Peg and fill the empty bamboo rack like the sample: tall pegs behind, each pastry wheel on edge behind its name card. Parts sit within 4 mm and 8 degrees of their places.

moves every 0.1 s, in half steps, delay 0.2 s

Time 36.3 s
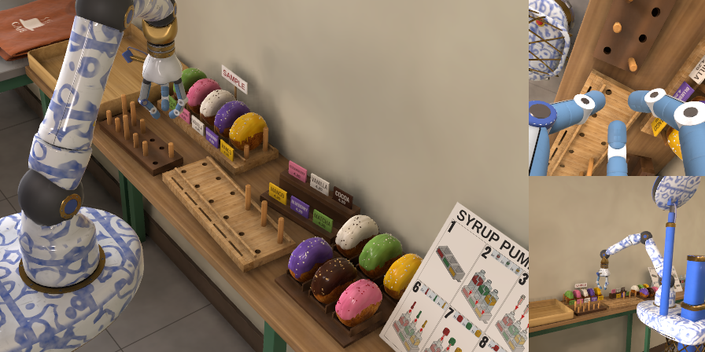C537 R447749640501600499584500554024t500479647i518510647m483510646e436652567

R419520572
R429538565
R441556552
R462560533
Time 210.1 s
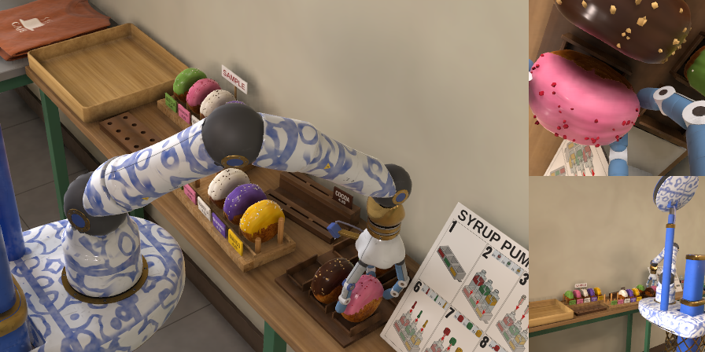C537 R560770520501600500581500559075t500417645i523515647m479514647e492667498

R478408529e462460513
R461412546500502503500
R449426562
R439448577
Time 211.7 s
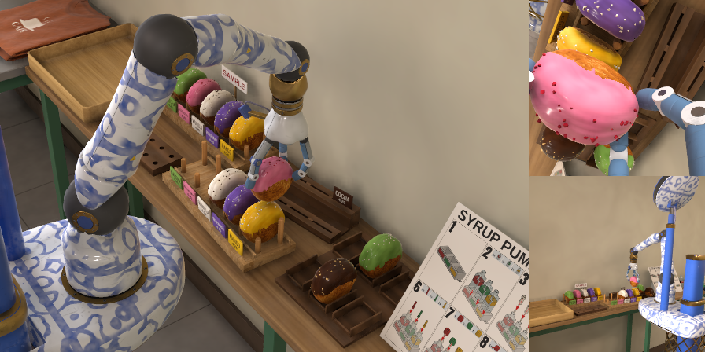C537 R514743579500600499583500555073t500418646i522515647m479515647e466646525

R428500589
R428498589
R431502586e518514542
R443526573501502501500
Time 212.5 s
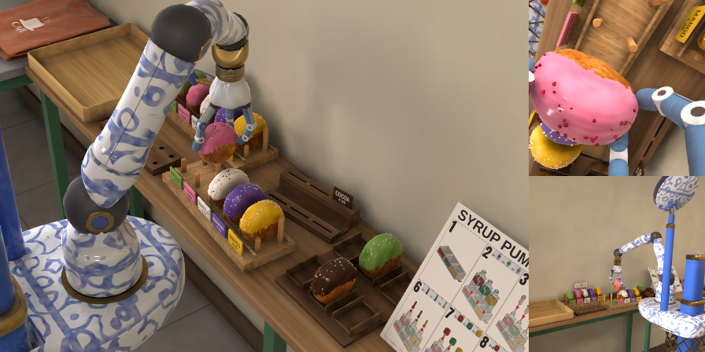C537 R488751613500600499584500554073t500418646i522515647m479515647e472651543

hold
R500498500
hold
hold
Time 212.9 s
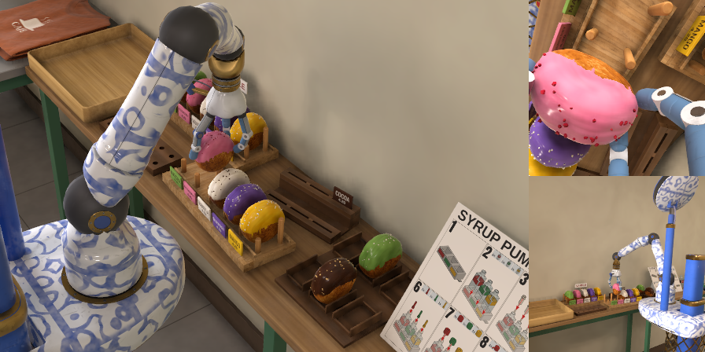C537 R487755613500600500584500554073t500418646i522515647m479515647e473652544

hold
R501504501497496500500
R503512503494492500500
R501528501
R501542499
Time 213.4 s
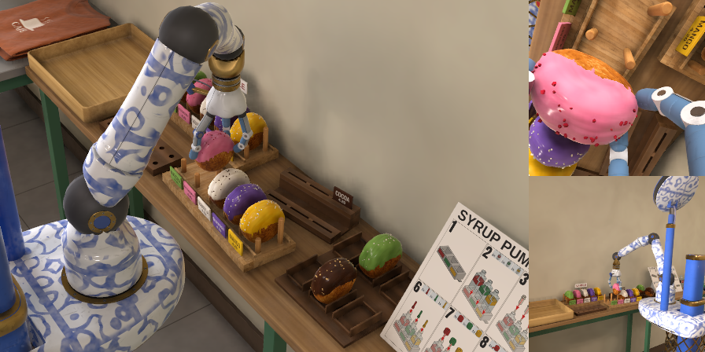C537 R488755613500600499583501555073t500418646i522515647m479515647e474653545

R500548497
R500546500
R500536500
R500528500
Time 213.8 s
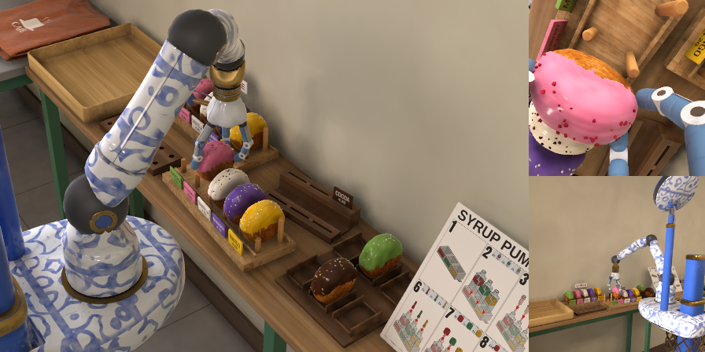C537 R488764613500600497582502557073t500418646i522514647m479515647e478657549

R500518500
R500512500
hold
hold
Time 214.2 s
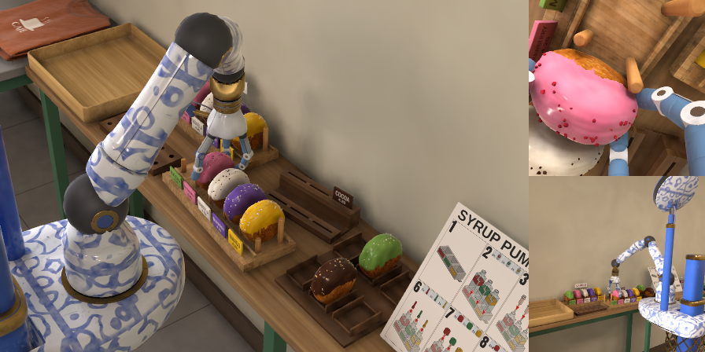C537 R488770613500600497582502557073t500418646i522514647m479515647e479658551

hold
Rt500502502i501501500m499501500
Rt500497499
Rt500496499i502500500m498500500
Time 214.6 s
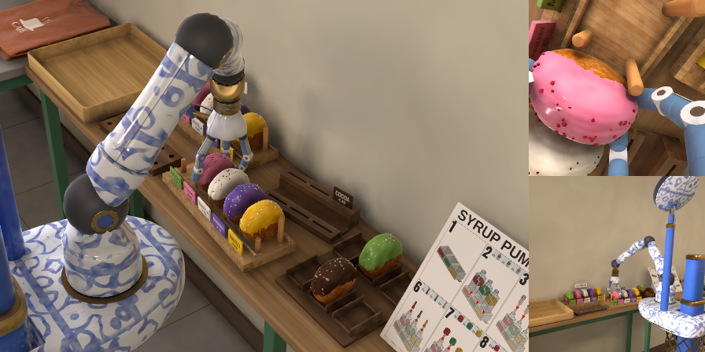C537 R488770613500600497582501557073t500419646i522514647m479514647e479658551

Ri502499500m498499500
Rt500496498
Rt500496499i502499500m499501500
Rt500497499i501501500
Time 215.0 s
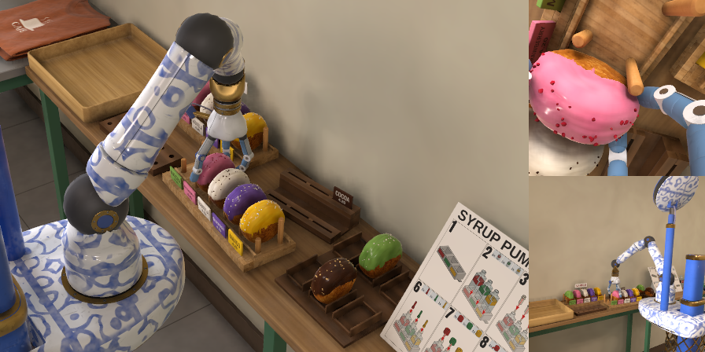C537 R488770613500600497582501557079t500414644i525515648m477514647e479658551

hold
Rt500497498m499501499
Ri501501499
Rm498500500
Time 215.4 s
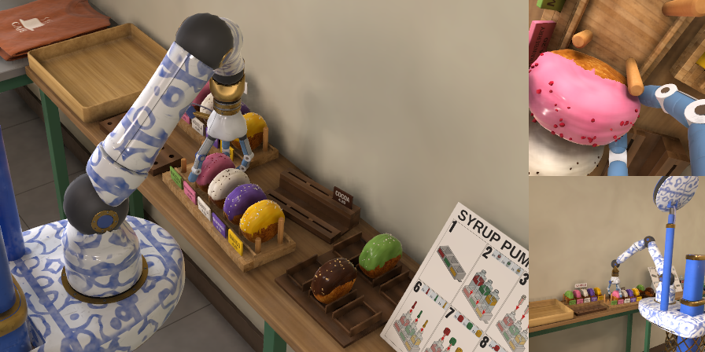C537 R488770613500600497582501557083t500411643i526516648m476515647e479658551

Rm498500500
Rt500495498i506503500m494502500
R499498499t500495498
Rt500495498
R499498499m498501500
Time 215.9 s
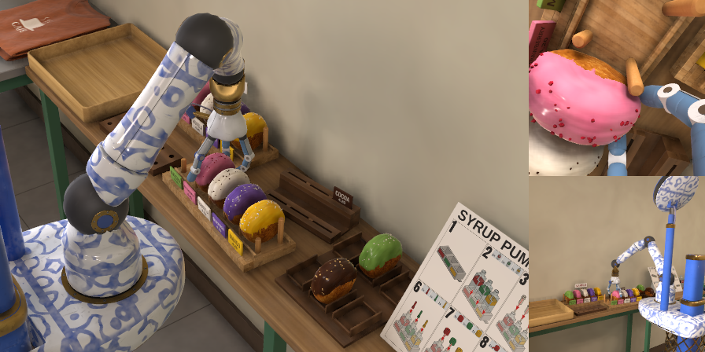C537 R488770613500600497582501557091t500405641i529517647m472516647e479658551

R500496500
R500482500t500501500e501498490
R501466501
R504438499
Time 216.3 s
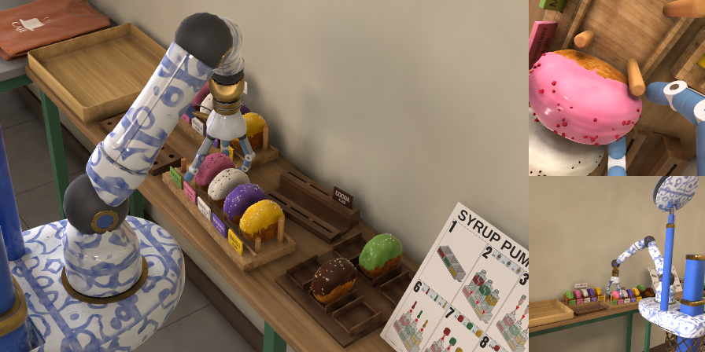C537 R488769613500600497582501557098t500402639i532519647m470518647e479658550

R507414496t500499500
R525412483
R545428468
R570458454t500502501
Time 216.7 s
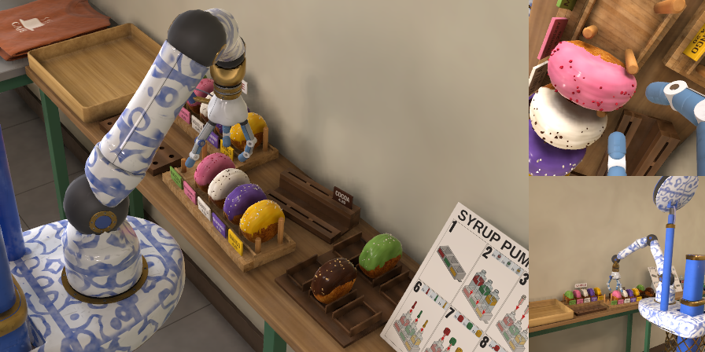C537 R489755613500600498582501557098t500402639i532519647m469518647e474652543

R584484442
R594498438500500500500t500501500e523506461
R592500436t500499499e529510461
R592502436500498500500
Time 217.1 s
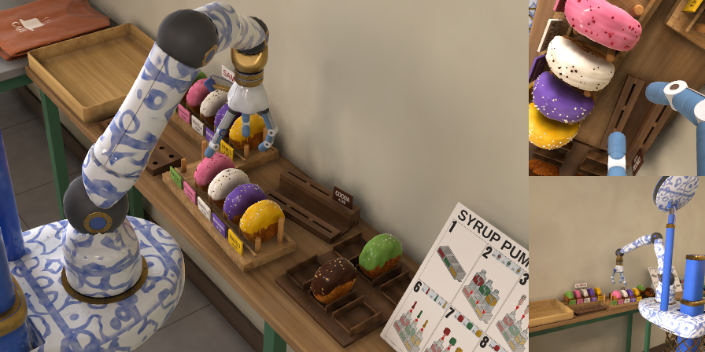C537 R504747602500600498582501557097t500404640i532519647m469518647e475651535

R591500438
R591500438
R591500438501500499500
R591500438
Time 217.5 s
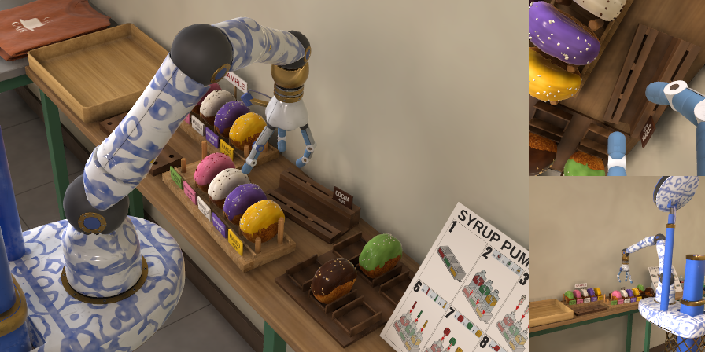C537 R523747589499600498582502558097t500403639i532519647m469518647e481654528

R591500438t500499500
R591500438e538530473
R592500439500498497500e539534474
R591500438t500502501e538538478
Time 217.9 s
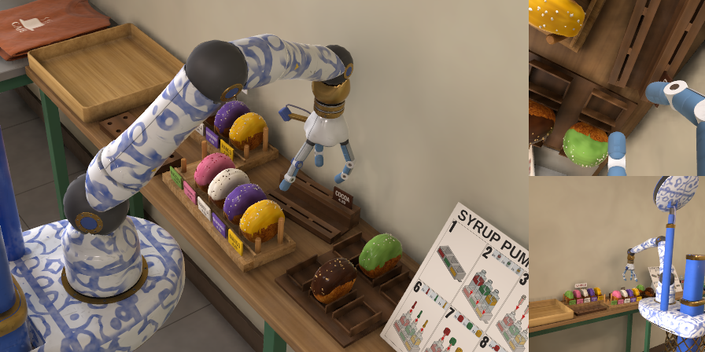C537 R542747576499600499582501558098t500402639i532519647m469518647e489659522

R590500439e539540482
R591500438501500499500t500501500
R588506441t500499499
R567532454
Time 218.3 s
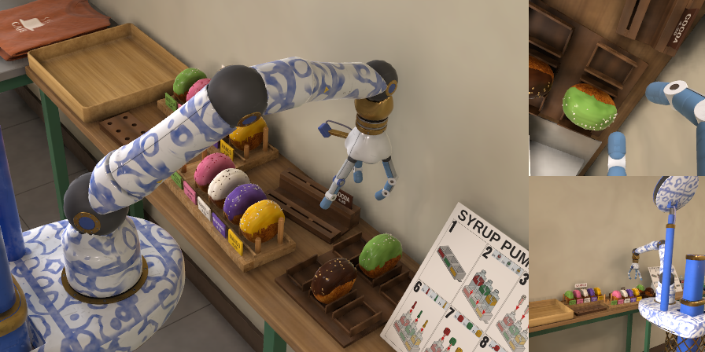C537 R561747563499600499581501559097t500404640i532519647m469518647e497668518

R545556471
R522556486
R510540496
R500520500
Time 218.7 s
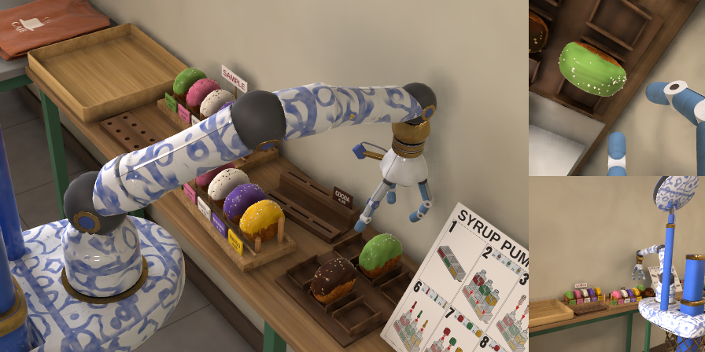C537 R574755554499600500581501559097t500403639i532519647m469518647e504677518

hold
hold
hold
Rt500496498i491494500m508496500
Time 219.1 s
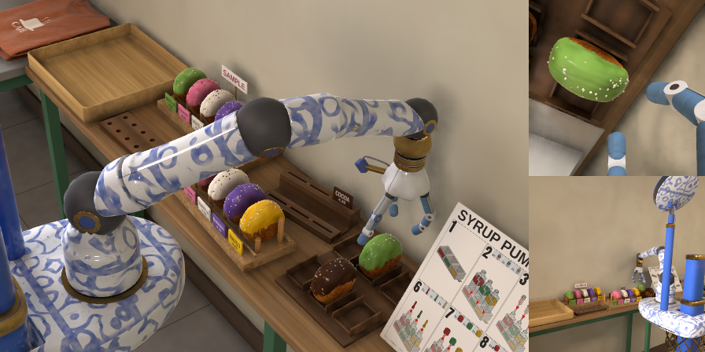C537 R575759553500600500581500559097t500403639i532519647m469518647e504678517

hold
hold
Rt500501500m503498500
hold
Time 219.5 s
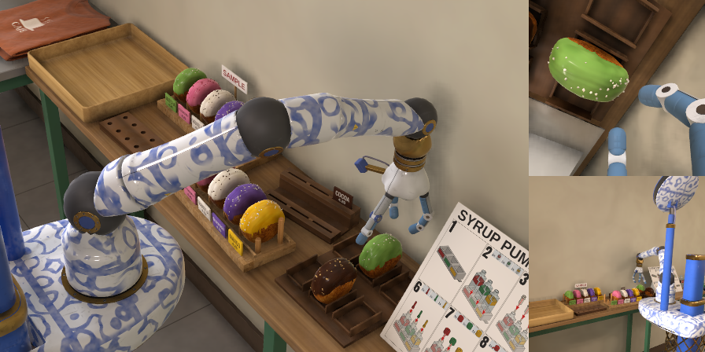C537 R575759553500600500581500559089t500399637i525514647m476514647e504678517

hold
Rt500498499
hold
hold
R500518500t500501501
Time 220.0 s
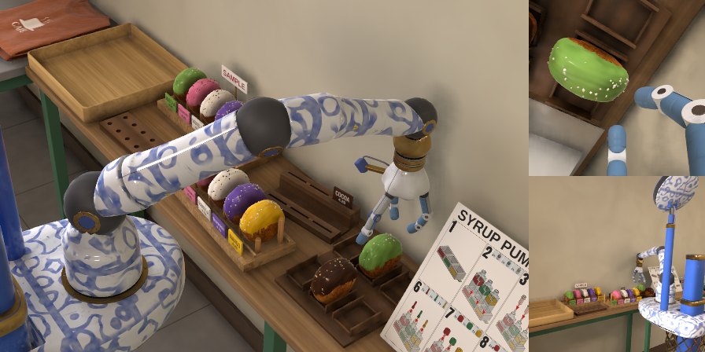C537 R575759553500600500581500559087t500399637i523513647m477513647e504678517

R500538500500498500500
R500554500
R500558500t500501501
R499550499t500501500
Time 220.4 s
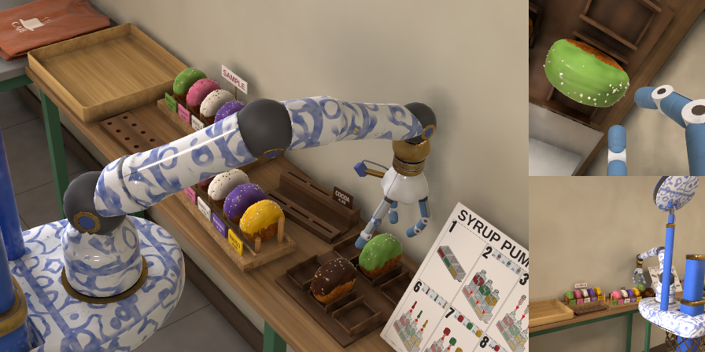C537 R575764554500600500581500559087t500399637i523513647m477513647e506680517

R500534500
R500516500
R500506500t500498499
Rt500498499
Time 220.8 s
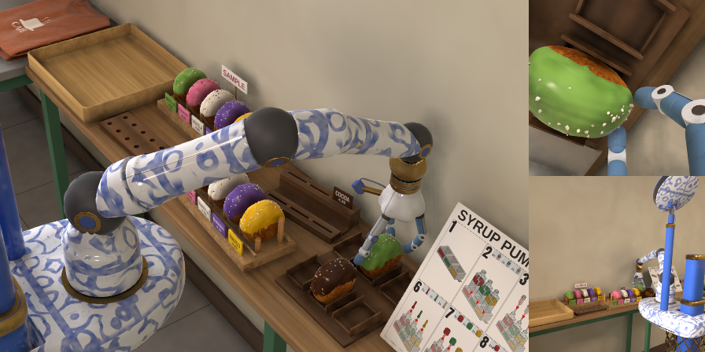C537 R575774553500600500580500559086t500400638i523513647m477513647e507683518

hold
Rt500521510i497498500m503498500
Rt500524510i495497500m505497500
Rt500520507i495497500
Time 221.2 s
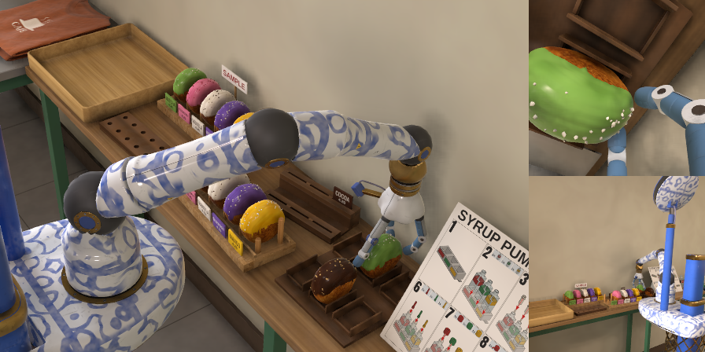C537 R575774553500600500580500559086t500399637i523513647m477513647e507683518

Rt500511503i496498499m503498499
Rt500511503i493495496m506495496
hold
Ri495495497m505495497
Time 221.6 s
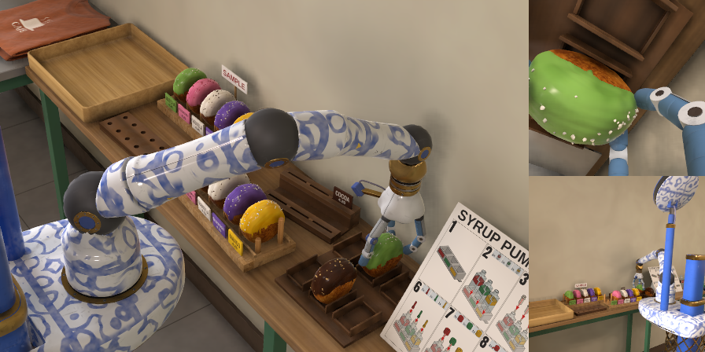C537 R574774553500600500580500559074t500416644i521514648m479514648e507683518

R500498500m505495498
R500484500e498498493
R500468500
R500456500
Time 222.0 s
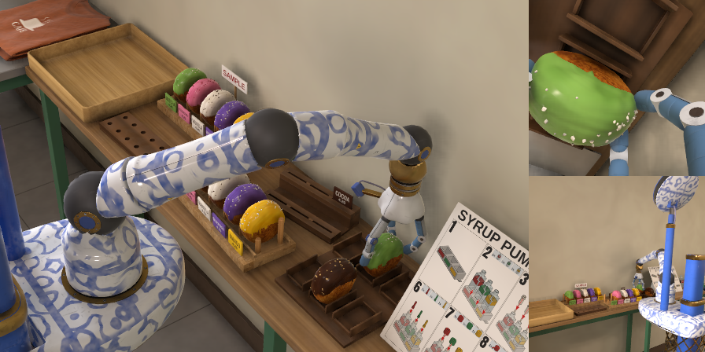C537 R575774554500600500580500559071t500418645i520514647m480514647e507683517

R496448501
R479440516t500506502i496496498m504497498
R458436532
R437442548
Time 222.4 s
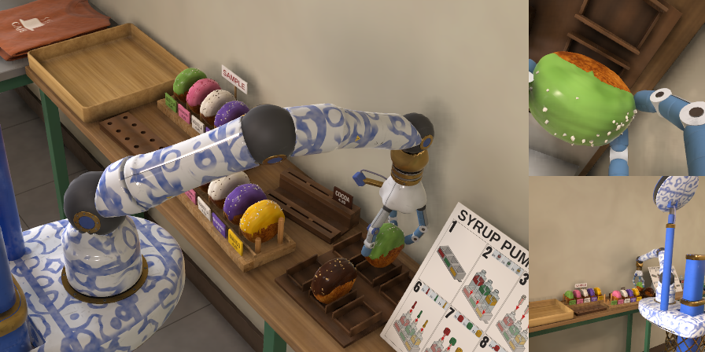C537 R574764554500600500581500559070t500419645i520514647m480514647e504678517

R423452556501502501500m504496499
R417462562e459452513
R413468566500502503500e461458518
R412474565499502501500e461462520
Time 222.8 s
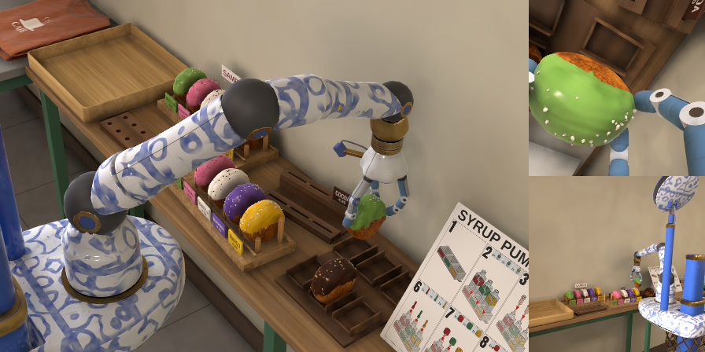C537 R560753564501600500581499559069t500420645i520514646m481514647e495666520

R410476566
R409480568500502503500
R412484568
R410486566501502501500
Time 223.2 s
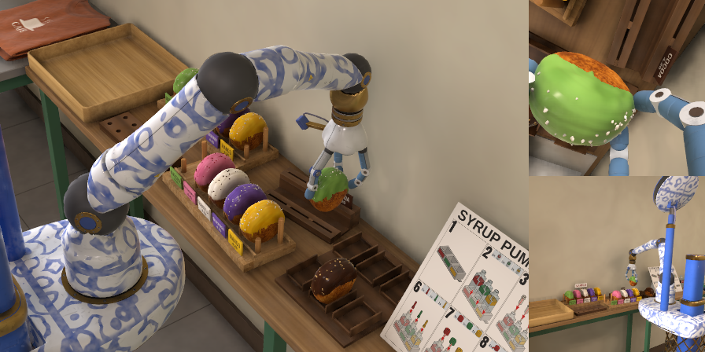C537 R542748578501600500582499558068t500420645i520514646m481514647e487658525

R410486566i495496499m504497498
R409488568501502501500e475484529
R410490569500502503500e479490530
R410492566i497497498e481492534
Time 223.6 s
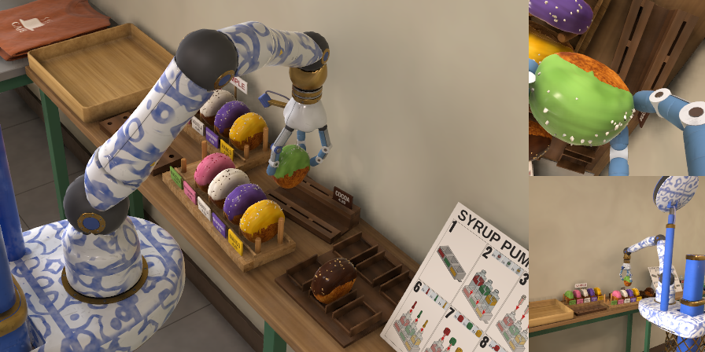C537 R523745593501600500582499557068t500420646i519513647m482513647e479653531

R409494568e479494536
R410496566500502500500e482496538
R410498566e485500541
R410502566501502501500e489504543
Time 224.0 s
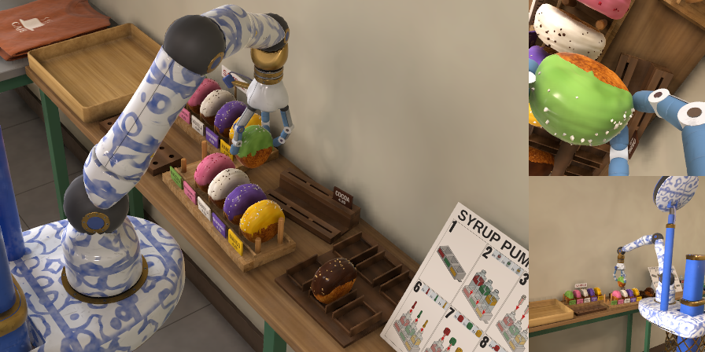C537 R504744607500600500583500556067t500421646i519513647m482513646e475651538

R412512565
R424530558
R438542546
R462544527500502503500
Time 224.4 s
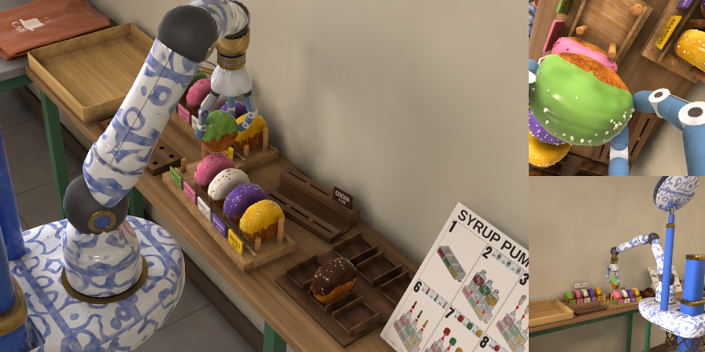C537 R486746621500600500584500554067t500421646i519513646m482513646e473653548

R483536512
R497520503500500500500
hold
hold
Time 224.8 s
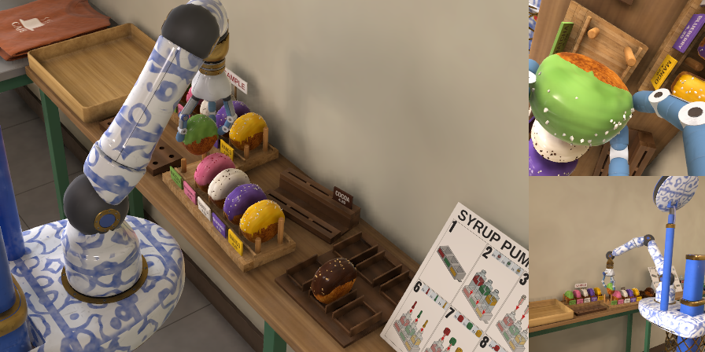C537 R479754627500600500584500554067t500421646i519513646m482513646e474656554

hold
R501504501i496497498m503497498
R503512503
R503528503
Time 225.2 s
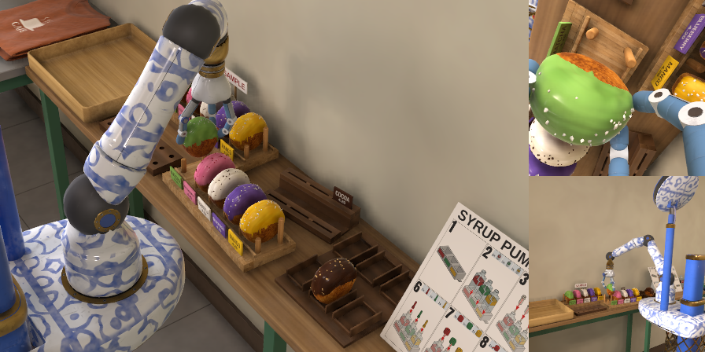C537 R479754627500600500584500554067t500421646i519513646m482513646e474656554

R503542500
R501550499
R500550500e517520514
R500540500
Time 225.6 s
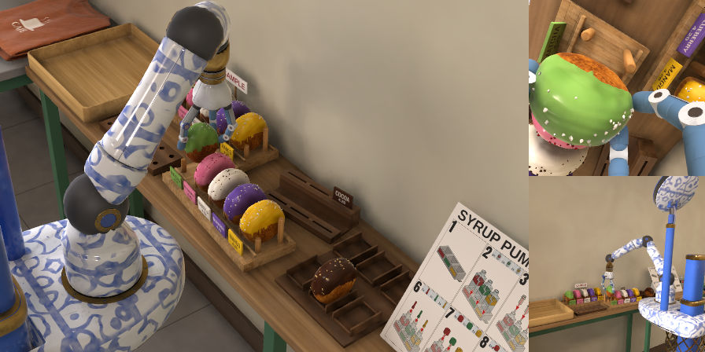C537 R479761627500600500584500554066t500421646i519513646m482513646e476659557

R499530499
R499518499
R500512500
hold
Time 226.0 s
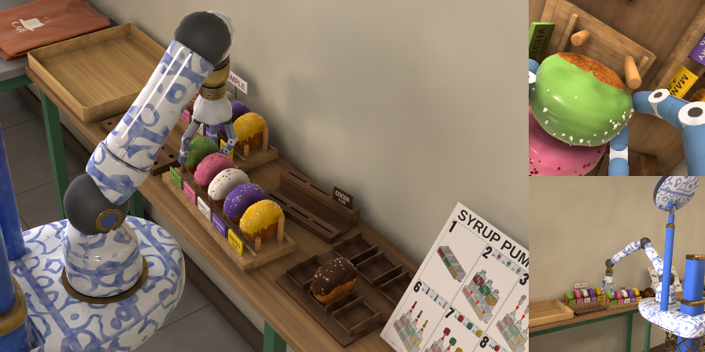C537 R479770627500600500584500554066t500421646i519513646m482513646e478662560

hold
Rt500502502i501501500m499501500
Rt500498500
Rt500496499i502500500m498500500
Rt500496499i502499500m498499500
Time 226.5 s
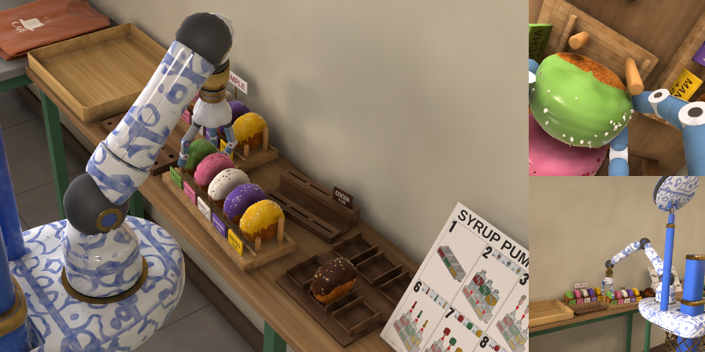C537 R479770627500600500584500554068t500420646i519513646m481513646e478663560

Rt500496499i502499500m498499500
Rt500496499m498499500
Rt500496499i502500500m498500500
Rt500496499i501501500
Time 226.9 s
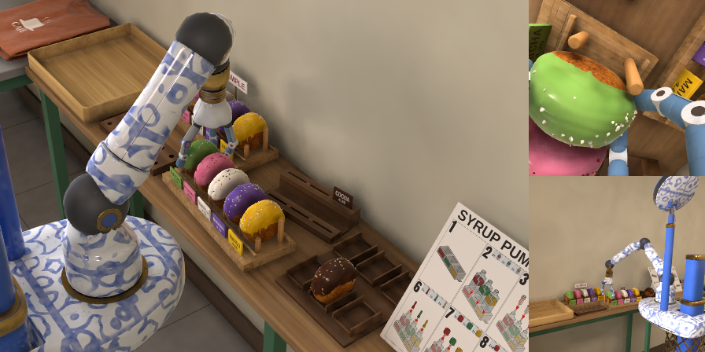C537 R479771627500600500584500554076t500413644i522513646m478513646e478663560

Rt500496498m499502500
Rt500496498i501501500
Rt500496498i501501500m500503500
Rm499501500
Rt500493496i505503500m494502500
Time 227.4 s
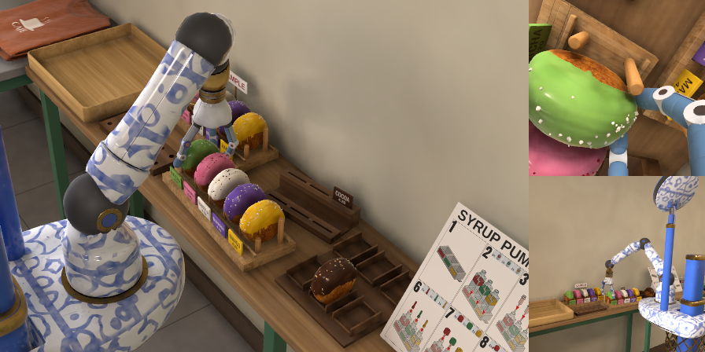C537 R479771627500600500584500554083t500407642i524515646m477516646e478663560

Rt500495497i505502500
R499498499i505502500
R499496499
R499494499m499500500
R500486500
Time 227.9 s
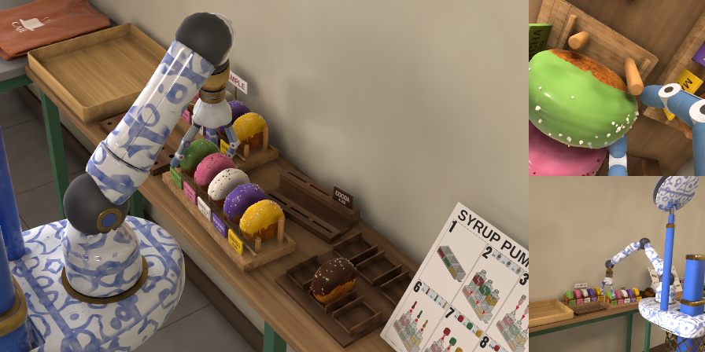C537 R479770627500600500584500554094t500402638i528517646m472517646e478662560

R501472501
R500444500
R499420499
R491406497
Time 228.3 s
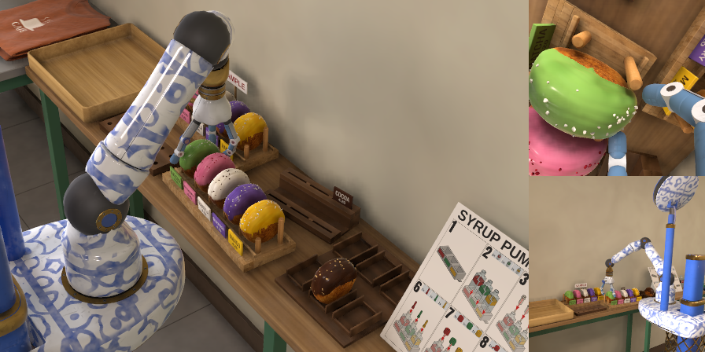C537 R479766627500600500584500554095t500402638i529517646m471517646e476660557

R483404495e471468466
R470404493e468468467
R462410491
R449432489
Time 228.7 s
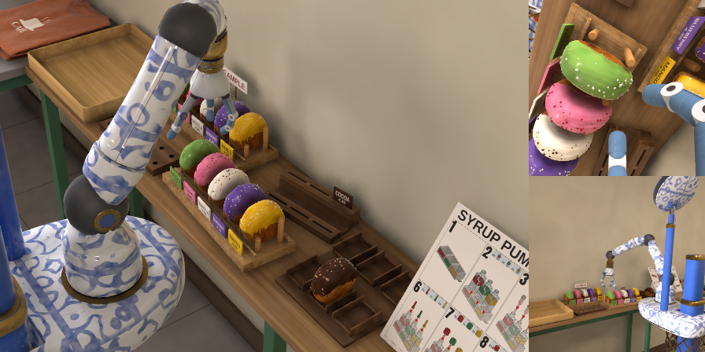C537 R477746626500600500584500554095t500401638i529517646m471517646e470652550

R443456487
R453486488
R470506493
hold
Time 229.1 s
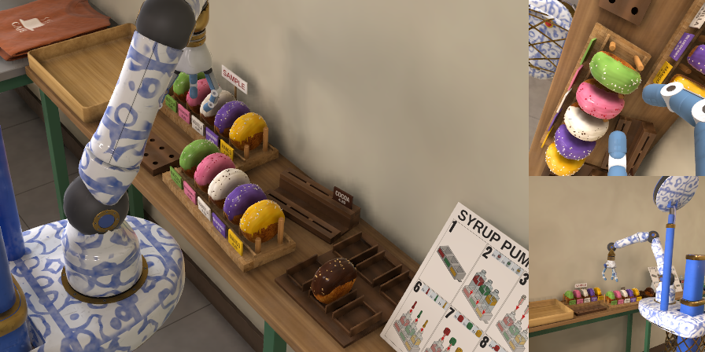C537 R466734624500600500584500554095t500401638i529517646m471517646e462647546

R497504500
hold
hold
hold
